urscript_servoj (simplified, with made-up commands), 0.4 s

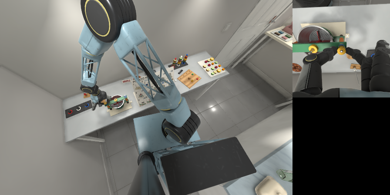R joints -33 42 23 113 -31 31 -18, 430 470 182, 0 0 -100, -11 99 0, 21, tips 0 -23 175, 30 107 171, 0 22 178, -30 100 175. Torso joints 702. Base. Camera 2 190 983, 44 -10 -89, -22 -97 0
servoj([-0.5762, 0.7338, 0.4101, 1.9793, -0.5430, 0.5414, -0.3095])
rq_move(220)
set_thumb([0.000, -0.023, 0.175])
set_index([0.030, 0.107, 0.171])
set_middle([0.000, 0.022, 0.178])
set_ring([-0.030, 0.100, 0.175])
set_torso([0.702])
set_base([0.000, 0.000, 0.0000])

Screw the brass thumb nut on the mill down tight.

servoj([-0.7440, 0.6970, 0.1970, 1.9848, -0.2704, 0.4836, 0.3338])
rq_move(245)
set_thumb([0.000, -0.012, 0.171])
set_index([0.030, 0.108, 0.171])
set_middle([0.000, 0.003, 0.171])
set_ring([-0.030, 0.099, 0.175])
set_base([0.000, 0.000, 0.0002])
